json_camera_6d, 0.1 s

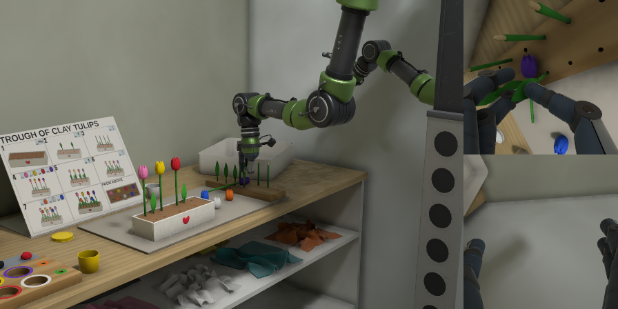R 353 -289 2216, -60 -7 80, -8 -99 -14, 126, tips 0 -75 146, 12 74 147, -12 74 147. L 49 56 1995, -7 73 67, 21 67 -71, 2, tips 0 -8 136, 12 -37 147, -12 -18 149. Base. Camera 611, 0 -97 -23
{"right": {"position": [0.353, -0.289, 2.216], "rotation": [-0.798, 0.147, -0.585, -0.078, -0.987, -0.141], "gripper": 0.126, "thumb": [0.000, -0.075, 0.146], "index": [0.012, 0.074, 0.147], "middle": [-0.012, 0.074, 0.147]}, "left": {"position": [0.049, 0.056, 1.995], "rotation": [0.975, -0.091, 0.203, 0.210, 0.672, -0.710], "gripper": 0.002, "thumb": [0.000, -0.008, 0.136], "index": [0.012, -0.037, 0.147], "middle": [-0.012, -0.018, 0.149]}, "base": [0.000, 0.000, 0.000]}

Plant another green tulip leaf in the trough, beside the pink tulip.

{"right": {"position": [0.353, -0.289, 2.216], "rotation": [-0.798, 0.147, -0.585, -0.078, -0.987, -0.141], "gripper": 0.126, "thumb": [0.000, -0.075, 0.146], "index": [0.012, 0.074, 0.147], "middle": [-0.012, 0.074, 0.147]}, "left": {"position": [0.045, 0.025, 1.974], "rotation": [0.975, -0.083, 0.204, 0.206, 0.670, -0.713], "gripper": 0.000, "thumb": [0.000, -0.013, 0.133], "index": [0.012, -0.036, 0.146], "middle": [-0.012, -0.004, 0.143]}, "base": [0.000, 0.000, 0.000]}
